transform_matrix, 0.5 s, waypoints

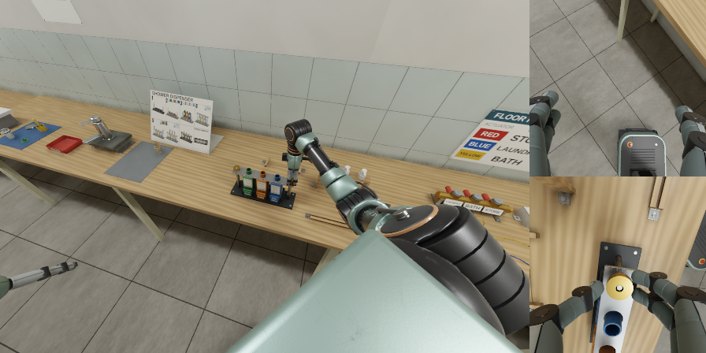R 514 -465 975, 0 0 -100, -76 64 0, 30, tips 0 -24 145, 12 23 146, -12 23 147. L 501 301 1124, 42 -5 -91, -2 -100 5, 126, tips 0 75 145, 12 -74 147, -12 -74 147. Base. Head -35 47. Camera 119 -46 1595, 55 -39 -73, -58 -82 0
right matrix: -0.645 -0.764 -0.003 0.514 -0.764 0.645 0.000 -0.465 0.002 0.002 -1.000 0.975; gripper: 0.030; thumb: 0.000 -0.024 0.145; index: 0.012 0.023 0.146; middle: -0.012 0.023 0.147
left matrix: 0.908 -0.016 0.419 0.501 0.008 -0.998 -0.055 0.301 0.419 0.053 -0.906 1.124; gripper: 0.126; thumb: 0.000 0.075 0.145; index: 0.012 -0.074 0.147; middle: -0.012 -0.074 0.147
base: 0.000 0.000 0.000
head: -0.616 0.822

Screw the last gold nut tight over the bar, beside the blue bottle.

right matrix: -0.328 -0.945 0.002 0.514 -0.945 0.328 -0.004 -0.464 0.003 -0.003 -1.000 0.975; gripper: 0.029; thumb: 0.000 -0.023 0.145; middle: -0.012 0.021 0.146
left matrix: 0.908 -0.016 0.419 0.500 0.008 -0.998 -0.055 0.301 0.419 0.053 -0.906 1.124
head: -0.613 0.820
